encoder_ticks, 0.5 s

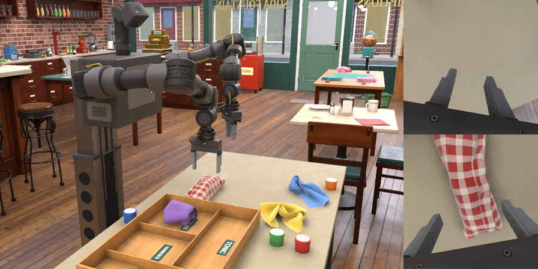R joints 99 5 -115 106 -65 2 99, 448 -53 111, 0 0 -100, -100 -1 0, 91. L joints 111 31 -122 121 -63 5 -138, 452 228 171, 0 0 -100, -71 71 0, 43. Torso joints 764. Base. Camera 1024 -1427 657, -38 88 -26, 92 40 0
3174,2106,741,3256,1314,2075,3175,91,3315,2399,661,3427,1327,2110,473,43,764,0,0,2048

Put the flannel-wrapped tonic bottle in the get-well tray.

3153,2099,730,3232,1321,2062,3160,70,3315,2399,661,3427,1327,2110,473,43,764,0,0,2048
